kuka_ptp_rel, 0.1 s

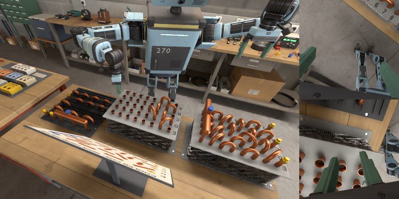R joints 102 73 -90 126 -94 86 -42, 372 -336 186, 0 1 -100, -100 -8 0, 36. L joints 142 60 -95 104 114 -110 48, 409 332 440, 0 0 -100, 0 -100 0, 110. Torso joints 474. Base. Camera 1027 -200 705, -74 6 -67, 4 100 5

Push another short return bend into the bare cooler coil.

R: PTP_REL {A1 -1.08, A2 1.98, A3 -0.39, A4 0.28, A5 -1.08, A6 -1.04, A7 2.42}
